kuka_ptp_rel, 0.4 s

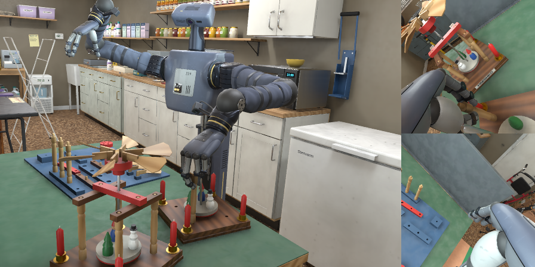R joints 114 56 -69 114 88 -102 57, 461 -228 412, 0 0 -100, 100 0 0, 96, tips 15 -12 123, 21 106 124, 4 106 125, -13 107 122, -28 104 102. L joints 81 69 -81 69 88 -51 -3, 625 526 139, 2 1 -100, -100 5 -2, 7, tips 15 -33 124, 23 -54 125, 6 -57 125, -10 -42 56, -22 -42 51. Torso joints 696. Base. Camera 1236 1057 466, -74 -63 -24, -66 75 5

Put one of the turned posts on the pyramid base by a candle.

L: PTP_REL {A1 -0.78, A2 0.03, A3 -0.10, A4 0.14, A5 -0.05, A6 0.86, A7 0.12}
L: GRIP(0.0)
